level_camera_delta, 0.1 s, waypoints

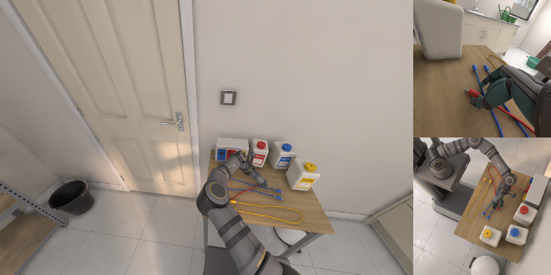R 308 674 449, 42 87 26, 52 0 -85, 17, tips 12 19 104, 13 60 105, 6 36 62. Base. Camera 699, 0 62 78, 100 0 0

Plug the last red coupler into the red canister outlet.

R503513501500500500501t500500500i500501500m500500500 B500500500
